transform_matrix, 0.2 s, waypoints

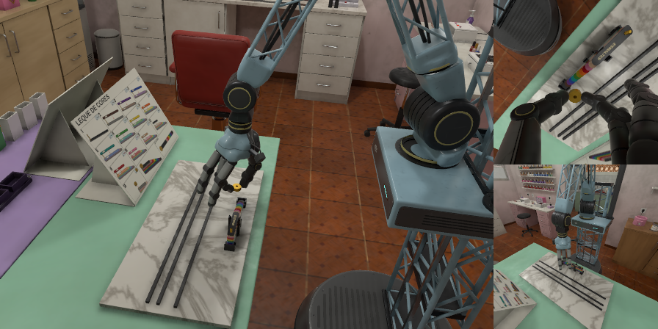R 551 67 115, 1 0 -100, 74 67 1, 21, tips 0 -24 176, 30 95 176, 0 20 178, -30 95 176. Camera 421 944 778, 10 -82 -56, -99 -15 5
matrix: -0.667 0.745 0.009 0.551 0.745 0.667 0.002 0.067 -0.005 0.008 -1.000 0.115; gripper: 0.021; thumb: 0.000 -0.024 0.176; index: 0.030 0.095 0.176; middle: 0.000 0.020 0.178; ring: -0.030 0.095 0.176

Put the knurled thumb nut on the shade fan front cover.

matrix: -0.750 0.661 0.004 0.550 0.661 0.750 0.004 0.182 0.000 0.006 -1.000 0.115; gripper: 0.006; thumb: 0.000 -0.014 0.172; middle: 0.000 0.005 0.172
